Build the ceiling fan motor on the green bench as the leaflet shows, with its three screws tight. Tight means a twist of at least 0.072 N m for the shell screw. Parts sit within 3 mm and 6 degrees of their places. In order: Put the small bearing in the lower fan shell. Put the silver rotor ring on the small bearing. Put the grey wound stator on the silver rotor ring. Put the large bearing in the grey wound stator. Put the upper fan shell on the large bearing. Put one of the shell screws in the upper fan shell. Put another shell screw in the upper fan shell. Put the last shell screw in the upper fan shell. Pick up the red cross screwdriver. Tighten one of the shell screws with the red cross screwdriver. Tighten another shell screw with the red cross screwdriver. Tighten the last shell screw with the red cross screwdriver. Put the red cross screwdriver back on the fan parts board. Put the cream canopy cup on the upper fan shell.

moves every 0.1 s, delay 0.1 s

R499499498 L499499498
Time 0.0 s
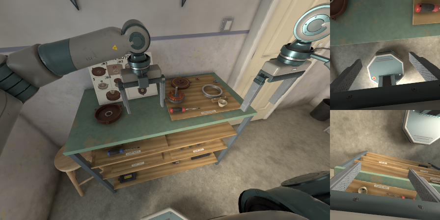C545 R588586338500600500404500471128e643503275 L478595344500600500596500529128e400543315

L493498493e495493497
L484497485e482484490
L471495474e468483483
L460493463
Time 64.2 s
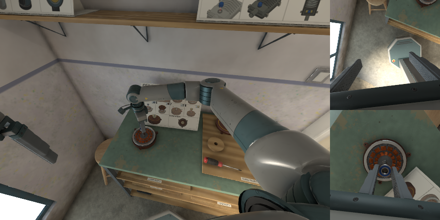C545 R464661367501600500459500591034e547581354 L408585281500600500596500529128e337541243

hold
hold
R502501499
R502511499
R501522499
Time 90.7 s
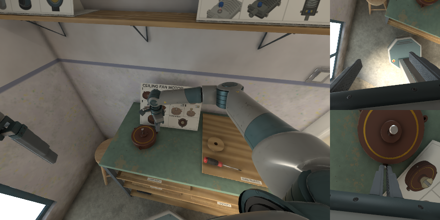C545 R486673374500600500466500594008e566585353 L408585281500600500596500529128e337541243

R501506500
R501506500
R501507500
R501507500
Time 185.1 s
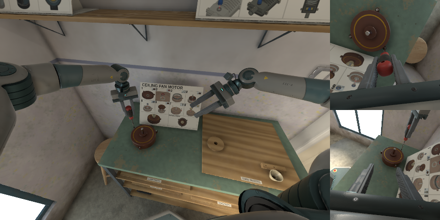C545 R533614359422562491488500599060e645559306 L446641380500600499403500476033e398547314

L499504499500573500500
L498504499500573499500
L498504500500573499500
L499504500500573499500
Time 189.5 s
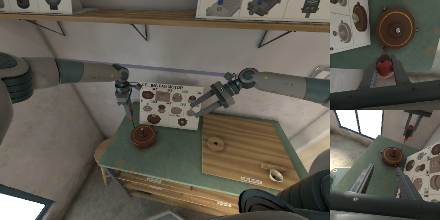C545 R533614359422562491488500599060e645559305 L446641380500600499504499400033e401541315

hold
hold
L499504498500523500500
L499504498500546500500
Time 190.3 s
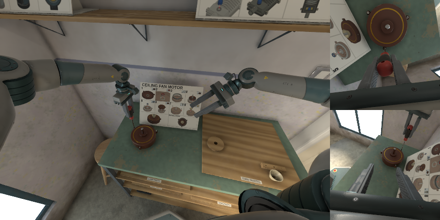C545 R533614359422562491488500599060e644559306 L446641380499600499451499413033e400544315

L498504499500573499500
L498504499500573500500
L498504499500573499500
L498504499500573499500e498512500
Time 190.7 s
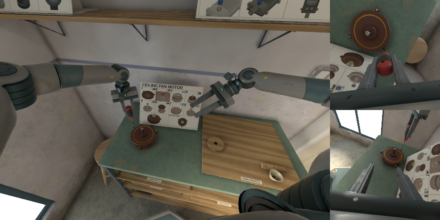C545 R533614359422562491488500599060e644559306 L446641380499600499401499486033e398548314

L498504499500573499500e498511500
L499504499500573499500e500511501
L499504499500573499500e500511501
L499504500500573499500e501510501
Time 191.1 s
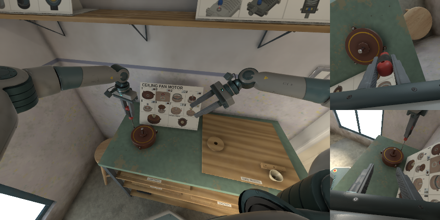C545 R533614359422562491488500599060e645559306 L445641380499600500416500554033e397550314

L499504500500573499500
L499504500500573499500
L500504499500573499500
L500504499500573499500
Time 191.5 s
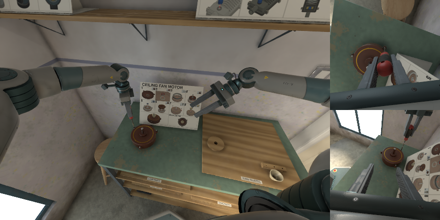C545 R533613359422562491488500599060e645559306 L445641380500600500492500600033e397551314

L500504499500573499500
L500505499500573499500
L500504498500573499500
L500504498500573499500e501508501
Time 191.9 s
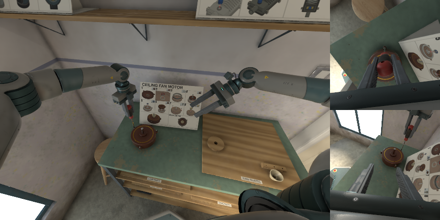C545 R533613359422562491488500599060e645559306 L446641381500600500559501581033e396553314

L500504498500573499500e501506500
L500504498500570499500
L500501498500551499500
L500497498500525500500
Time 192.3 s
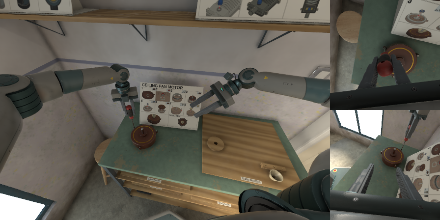C545 R533614359422562491488500599060e645559306 L446641381500600499599500513033e396555314

L500496498500489500500
L499496499501459500500
L499497499501440500500
L498498498501432500500
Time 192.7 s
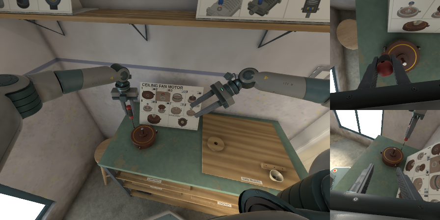C545 R533614359422562490488500599060e645559305 L446641380500600499600500509033e396555313

L498499498500429500500e504495501
L498499498500428500500
L498499499500428500500
L498498498501429500500
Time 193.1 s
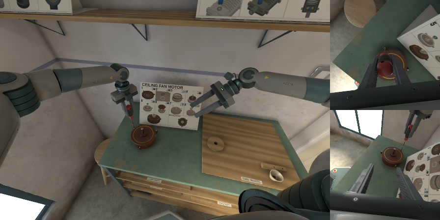C545 R533614359422562491488500599060e645559305 L446640380500600500564500577033e396552314

L498498498501429500500
L499499497501428500500
L499499497500428500500
L500499497500428500500
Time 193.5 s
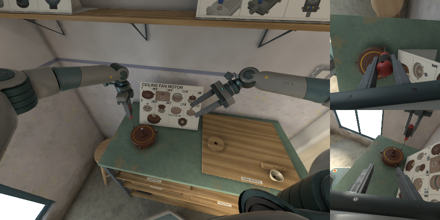C545 R533613359422562491488500599060e645558305 L445640380500600500489500599033e396551313

L499498498500428500500e505495502
L499498498501428500500
L499498497501428500500
L500499497501429500500
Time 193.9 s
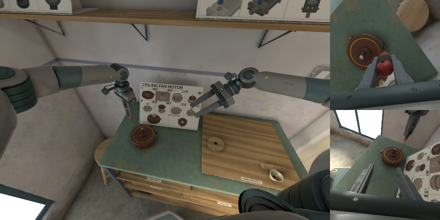C545 R533614359422562491488500599060e645559305 L445641380500600499420500560033e397549314

L500499497500429500500e508493503
L500499498500428500500
L501499498500428500500
L501498498500428500500
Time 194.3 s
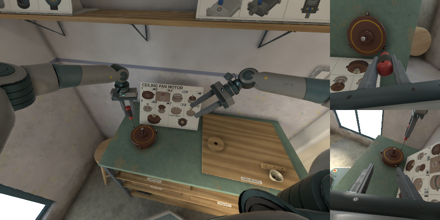C545 R533614359422562491488500599060e645559305 L446641379500600499401500483033e398546314

L501499498500429500500
L500499498500428500500
L500499499500428500500
L500499499500432500500e511492504
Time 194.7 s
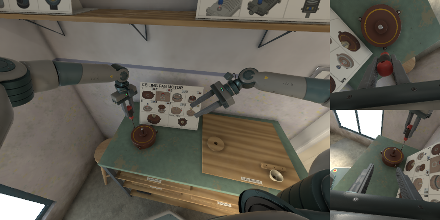C545 R533614359422562491488500599060e645559305 L446641379500600499445500417033e399544314

L500502499500451500500
L500505499500473500500
L500506498
hold
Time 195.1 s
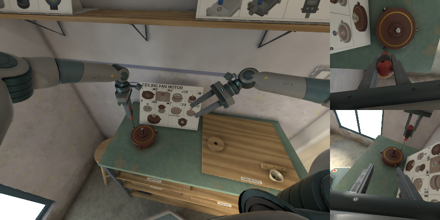C545 R533614359422562491488500599060e645559305 L446641380500600499503499400033e401541315

hold
hold
L499504498500523500500
L499504498500546500500
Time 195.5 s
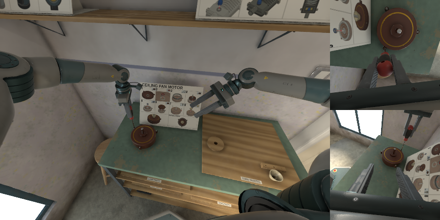C545 R533614359422562491488500599060e644559306 L446641380500600500506500400033e401541315

L498504498500564500500
L498504498500570499500
L498504498500572499500
L498504498500573499500
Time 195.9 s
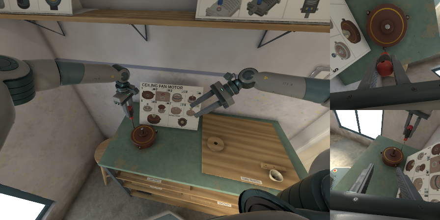C545 R533614359422562491488500599060e644559306 L446641380499600499451499413033e400544315

L498504499500573499500
L498504499500573499500
L498504499500573499500
L498504499500573499500e498511500
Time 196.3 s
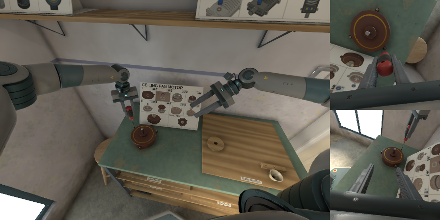C545 R533614359422562491488500599060e645559306 L446641380499600499403499476033e398547314

L498504499500573499500e500509501
L499504499500573499500e499510500
L499504500500573500500
L499504500500573500500
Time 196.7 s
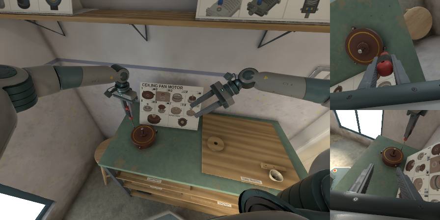C545 R533614359422562491488500599060e645559306 L445641380499600500416500554033e397549314

L499504500500573499500
L499505500500573499500
L499505499500573499500
L500505499500573499500
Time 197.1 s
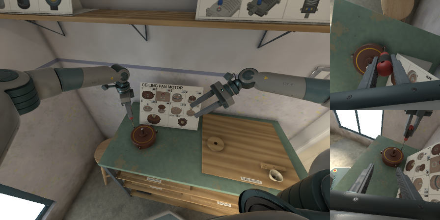C545 R533614359422562491488500599060e644559306 L445642380499600500482500598033e397552314

L500505499500573499500
L500505499500573499500
L500505499500573499500e501508500
L500505498500573499500e501506500
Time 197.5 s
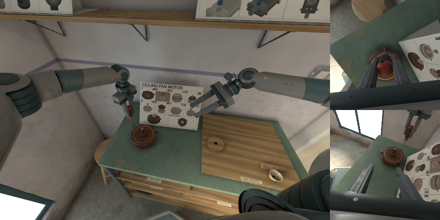C545 R533614359422562491488500599060e644559306 L446642381500600500559501581033e396554314

L500505498500573499500
L500504498500569499500
L500501498500551499500
L500497498500525499500
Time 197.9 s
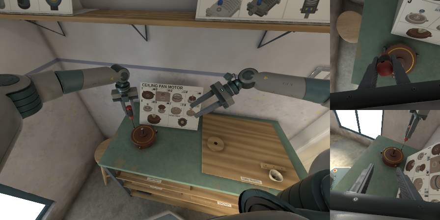C545 R533614359422562491488500599060e644559306 L446642381500600500599500513033e396555314

L499497498500489500500
L499496499501460500500
L499496499501440500500
L498497499501432500500
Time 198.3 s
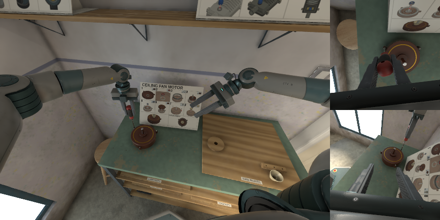C545 R533614359422562490488500599060e645559305 L446641380500600499600500509033e396555313

L498499498500429500500e504495501
L498499498500428500500
L498499499500428500500
L498498498501428500500
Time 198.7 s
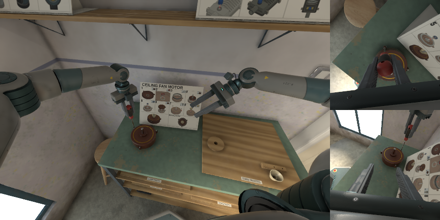C545 R533614359422562491488500599060e645559305 L446641380500600500564500577033e396552314

L499499498501429500500
L499499497501429500500
L499499497500428500500
L499498497500428500500
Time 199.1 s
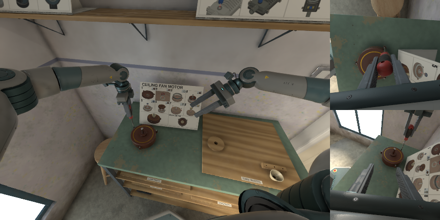C545 R533613359422562491488500599060e645558305 L445640380500600500489500599033e396550314

L499499497500428500500e504494501
L499499497501428500500
L500499497501428500500
L500499498501428500500
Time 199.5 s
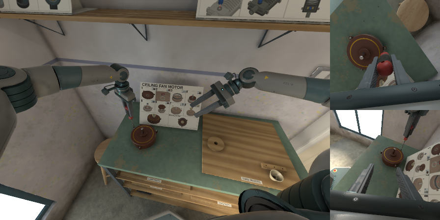C545 R533614359422562491488500599060e645559305 L445641380500600499420500560033e397549314

L500499498500429500500
L500498498500429500500e507493502
L500498498500428500500
L500498498500428500500
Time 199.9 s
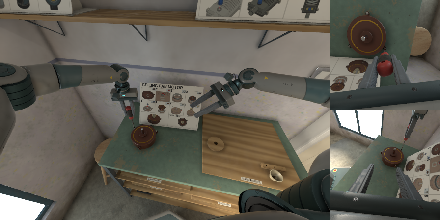C545 R533614359422562491488500599060e645559305 L446641379500600500401500483033e398547314

L501498498500428500500
L501499498500428500500
L501499499500428500500e511491503
L500499499500432500500
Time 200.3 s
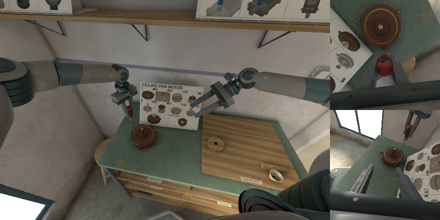C545 R533614359422562491488500599060e645559305 L446641379500600499445500416033e399544314

L500502499500451500500
L499506498
L499506498500490500500
hold
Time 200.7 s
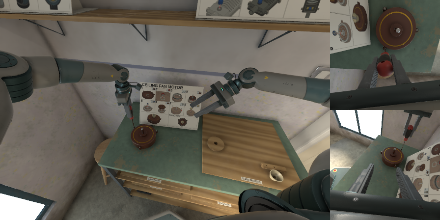C545 R533614359422562491488500599060e645559305 L446641380500600499503499400033e401541315

hold
hold
L499504498500523500500
L499504498500546500500
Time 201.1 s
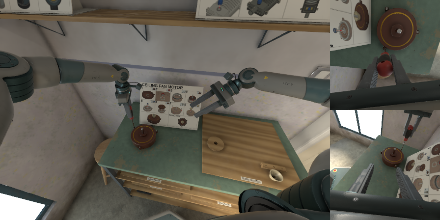C545 R533614359422562491488500599060e644559306 L446641380500600499505499400033e401541315

L499504498500564500500
L498504498500570500500
L498504498500572499500
L497504498500572499500
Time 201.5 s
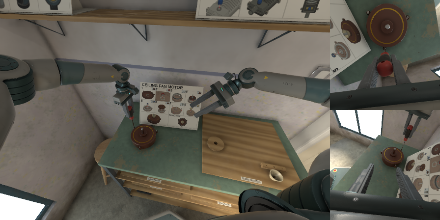C545 R533614359422562491488500599060e644559306 L446641380499600499451499413033e400543315

L498504499500564499500
L498504499500555499500
L498504499500548500500
L498504499500546499500e500508501
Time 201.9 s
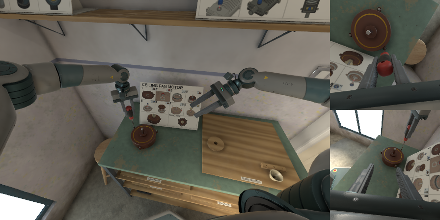C545 R533614359422562491488500599060e645559306 L446641380499600499405499468033e398547315

L499504499500545499500
L498504499500544499500
L499504499500544500500
L499504499500544500500
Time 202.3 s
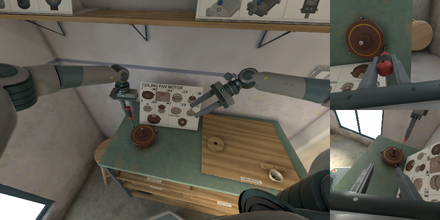C545 R533614359422562491488500599060e645559306 L445642380499600499402500518033e398548314

L499504499500544499500
L499504499500544499500
L498504499500544499500
L499504499500544499500
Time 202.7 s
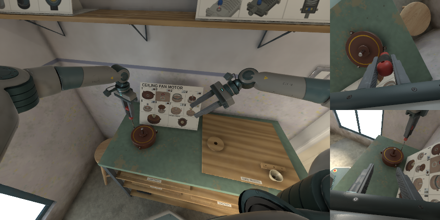C545 R533614359422562491488500599060e644559306 L445642380499600499421500562033e397550314

L499504499500545499500
L499504499500543499500
L499504499501536499500
L499499499500491500500
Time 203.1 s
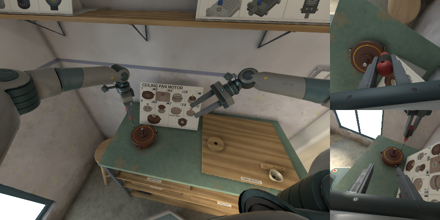C545 R533614359422562491488500599060e645559306 L446642380499600499459500591033e397551314

hold
hold
hold
hold
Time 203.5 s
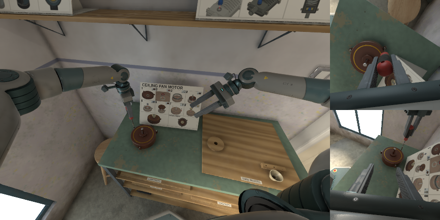C545 R533614359422562491488500599060e645559305 L446642380499600499453501588033e397552314

L499499498501504500500
L499497498501507500500
L499492499500507500500
L500486499
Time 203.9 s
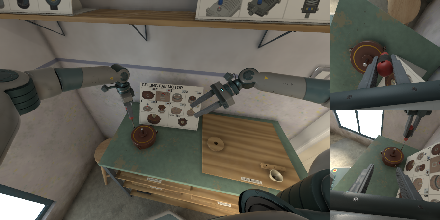C545 R533614359422562491488500599060e645559305 L446642380499600499455500589033e397552314

L501481499500500500500
L504480498500495500500
L508481496501489500500
L515483495500483500500
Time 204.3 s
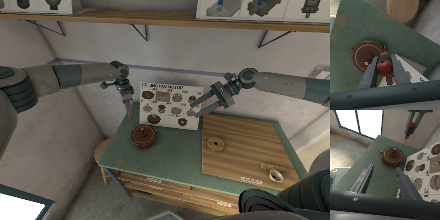C545 R533614359422562491488500599060e645559305 L446637380499600499457500590033e397549314

L525487493500480500500
L535489492500478499500
L546492490501477500500e529492510
L554495489501477500500e535493511
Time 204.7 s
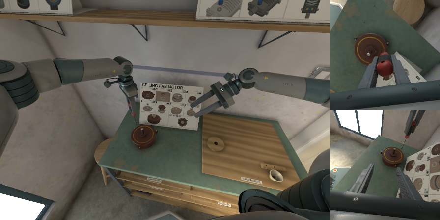C545 R533614359422562491488500599060e645559305 L453632379499600499439500579033e400546315

L557499487501477500500e539495512
L556503487501477500500e540498511
L549505489501477499500
L541508491501477499500
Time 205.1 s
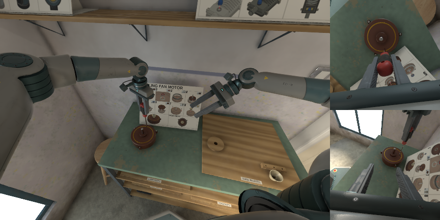C545 R533614359422562491488500599060e644559305 L471632375499600500420499561033e411543318

L530510493500477499500
L521512494500479500500
L512512496500483500500
L506510497501485500500
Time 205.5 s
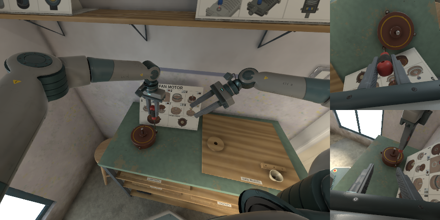C545 R533614359422562491488500599060e644559305 L483635373500600500407500538033e420544320

L502506497501474500500
L500502497501460500500
L500499497500448500500
L500499498500443500500
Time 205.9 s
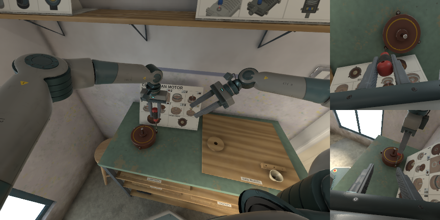C545 R533614359422562491488500599060e644559305 L484638373499600500401499511033e421545320

L500499498500442500500
L500498499500442500500
L499498499501441500500e509490500
L500498499501441500500
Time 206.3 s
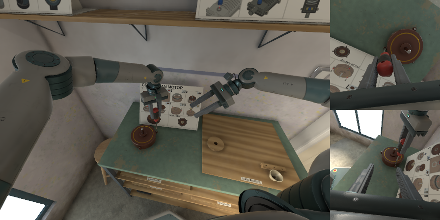C545 R533614359422562491488500599060e644559305 L485638372499600500414499449033e423543320

L500499498501441500500
L501499498500444500500
L500499498500460500500
L500498499500478500500
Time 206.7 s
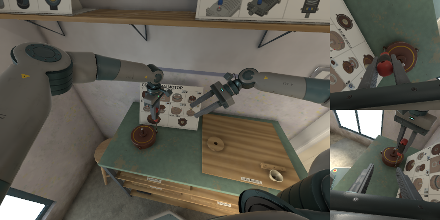C545 R533614359422562491488500599060e644559305 L485638372499600500464500407033e425539320

L499498499
hold
hold
hold
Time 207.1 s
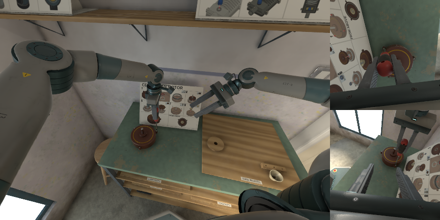C545 R533614359422562491488500599060e644559305 L485638373499600500483499402033e426538320

L498502500
L497505502
L497509502
L498510501500503500500
L499507499500522500500
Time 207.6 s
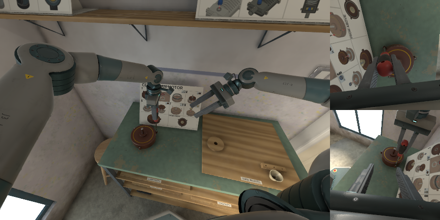C545 R533614359422562491488500599060e644559305 L484640373499600499482499402033e426539320

L499504497500544499500
L498504497500562499500
L498504498499569499500
L498504499499572499500
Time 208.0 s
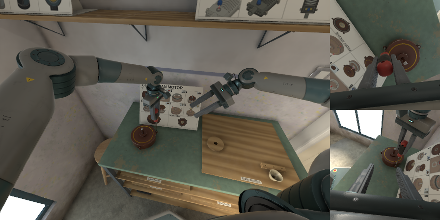C545 R533614359422562491488500599060e644559306 L484641374499600500439500420033e425542321

L498504499499572500500
L498504498500573500500
L498504499500572499500
L498503499500572499500
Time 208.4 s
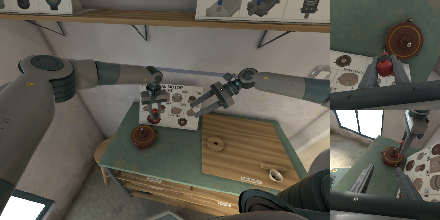C545 R533614359422562491488500599060e644559306 L484641374499600500401499489033e423546321

L498503500499572499500
L499503500499573500500
L499503500500573500500e501509501
L500503499500572500500
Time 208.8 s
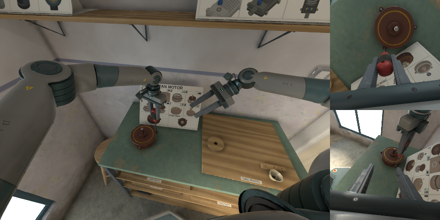C545 R533614359422562491488500599060e644559306 L483641374499600500424499565033e421549321

L500503499500572499500
L500503500500572499500
L500503500499573499500
L500503500499572499500
